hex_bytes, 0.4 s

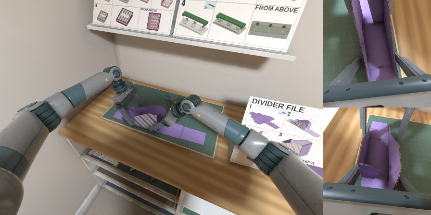R -34 620 540, -61 74 27, 41 0 91, 88. L -136 616 587, 38 91 -17, -40 0 -92, 115. Base. Head 10 43. Camera 649, 0 69 73, 100 0 0

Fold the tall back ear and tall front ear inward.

8008008008008008005616F98007C57FD650810279800800800800800
